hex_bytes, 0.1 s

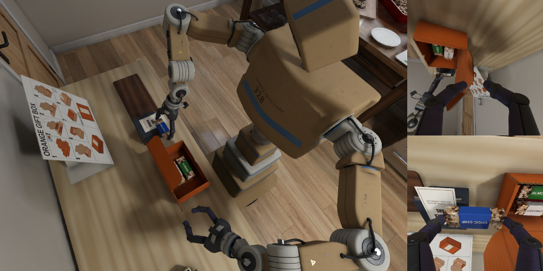R -133 798 457, -32 93 -20, 53 0 -85, 101, tips 0 -60 147, 0 57 147. L 2 712 73, -67 58 47, -57 1 -82, 28, tips 0 23 146, 0 -22 147. Base. Camera 1781, 5 88 47, 100 -6 0

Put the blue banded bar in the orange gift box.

82395C7F7800800800512800800800800800800800800800800800800C6D800800800800800800800800800
